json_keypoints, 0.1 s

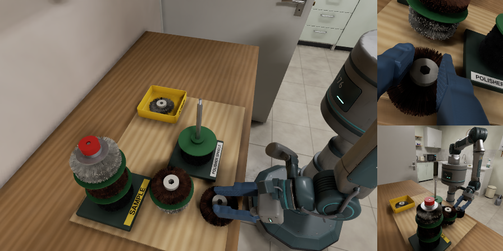R 545 368 912, 87 -13 -47, -14 -99 2, 35. Camera 604 626 1443, 7 -67 -74, -99 -11 1
{"arm": {"points": [440.6, 383.8, 968.6, 549.0, 395.5, 911.5, 541.6, 341.3, 912.6]}}

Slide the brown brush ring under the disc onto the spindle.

{"arm": {"points": [440.7, 384.1, 968.2, 548.4, 390.8, 911.1, 542.1, 345.9, 912.0]}}
